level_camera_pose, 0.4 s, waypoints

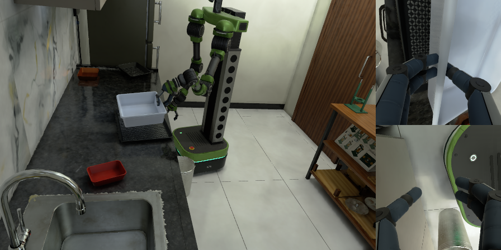R -16 1283 2315, 0 100 0, 99 0 14, 50, tips 0 -34 145, 12 33 147, -12 33 146. L -81 726 1467, -43 89 -12, -86 -45 -25, 0, tips 0 8 145, 12 -7 145, -12 -6 145. Base. Camera 1709, 6 50 86, 99 -11 0
R496821829500600500599500514050t500500500i500500500m500500500 L480681617457589488414455475000t500500500i500500500m500500500 B500500500

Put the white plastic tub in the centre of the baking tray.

L483683614457589485416454472000t500475485i500517492m500518490
